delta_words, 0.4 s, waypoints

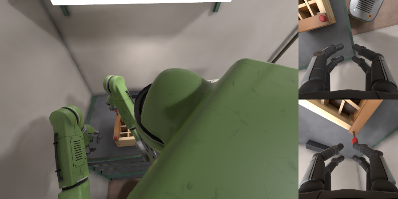R -203 594 464, -20 94 29, -81 1 -59, 22, tips 18 -19 146, 18 19 147, -18 19 146, -18 -19 147. L -287 610 221, 0 100 0, -17 0 -98, 22, tips 18 19 146, 18 -19 147, -18 -19 146, -18 18 146. Base. Head -64 49. Camera 810, 0 76 65, 100 0 0

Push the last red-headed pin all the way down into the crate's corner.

R left 1 down 26 tipaway 0 open 3t500500500i500503501m500500500r500500500 L right 0 close 1t500500500i500500500m500500500r500500500 E500500
